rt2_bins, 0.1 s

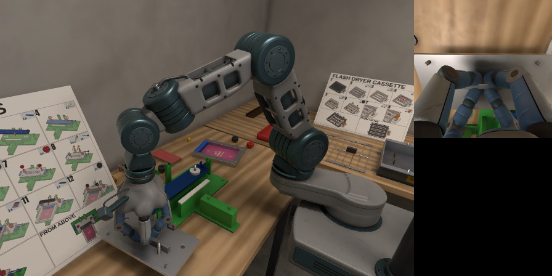R 430 393 82, 0 1 -100, 79 -62 0, 12, tips 0 -15 156, 16 0 156, 0 16 156, -16 0 156. Base. Camera 78 683 551, 50 -75 -44, -82 -57 5

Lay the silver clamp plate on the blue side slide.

0 131 112 136 128 128 157 255 128 128 128 128 128 128 128 128 128 128 128 128 128 128 128
